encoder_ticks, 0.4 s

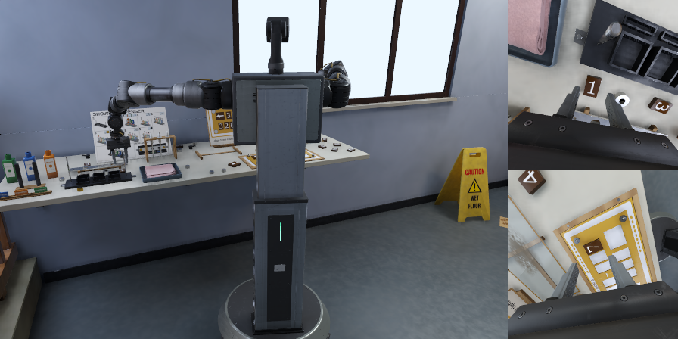R joints 101 19 -121 76 -66 17 52, 612 -219 122, 0 0 -100, -99 -10 0, 56. L joints 96 77 -124 58 -67 15 -83, 365 758 64, 0 0 -100, -39 92 0, 47. Torso joints 787. Base. Camera -1429 185 646, 94 -6 -34, -7 -100 -1
3197,2261,675,2911,1297,2237,2638,56,3143,2923,638,2702,1291,2224,1098,47,787,0,0,2048

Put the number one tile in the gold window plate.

3197,2261,675,2911,1296,2237,2638,56,3069,2894,638,2670,1356,2260,1119,47,787,0,0,2048
